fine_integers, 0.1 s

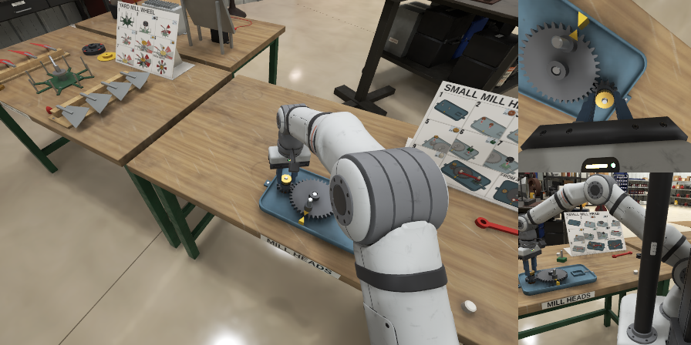R 242 642 68, 0 -1 -100, -95 32 0, 33. Base. Head 65 49. Camera -44 221 669, 28 60 -75, 91 -42 0
24194,64200,6838,18343,-25434,79,3252,0,0,0,11394,8501

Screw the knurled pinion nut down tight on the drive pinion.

24296,64376,6921,11415,-29285,-14,2657,18,6,-5,11388,8500
